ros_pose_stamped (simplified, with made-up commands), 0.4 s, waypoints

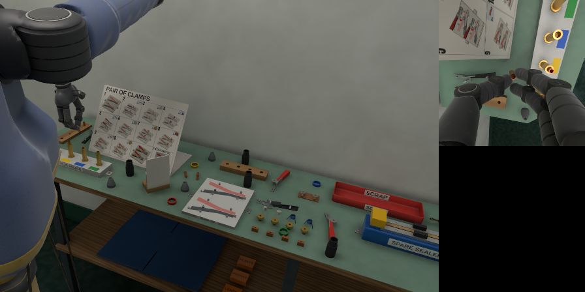R 732 -104 143, 8 -12 -99, -88 47 -13, 0, tips 0 -11 176, 15 14 179, -15 7 177. Base. Camera -735 -442 863, 85 -16 -49, -16 -99 6
pose: {position: {x: 0.7316, y: -0.1036, z: 0.1426}, orientation: {x: -0.512, y: 0.856, z: -0.072, w: 0.007}}
gripper: {position: 0.0000}
thumb: {thumb_x: 0.0000, thumb_y: -0.0105, thumb_z: 0.1763}
index: {index_x: 0.0152, index_y: 0.0138, index_z: 0.1785}
middle: {middle_x: -0.0152, middle_y: 0.0073, middle_z: 0.1769}
base: {forward: 0.0000, left: 0.0000, turn_left: 0.000}

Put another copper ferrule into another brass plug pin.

pose: {position: {x: 0.6390, y: -0.1275, z: 0.1593}, orientation: {x: -0.485, y: 0.868, z: -0.107, w: 0.017}}
gripper: {position: 0.0005}
thumb: {thumb_x: 0.0000, thumb_y: -0.0070, thumb_z: 0.1751}
index: {index_x: 0.0152, index_y: 0.0068, index_z: 0.1755}
middle: {middle_x: -0.0152, middle_y: 0.0079, middle_z: 0.1769}
base: {forward: 0.0000, left: -0.0001, turn_left: 0.000}
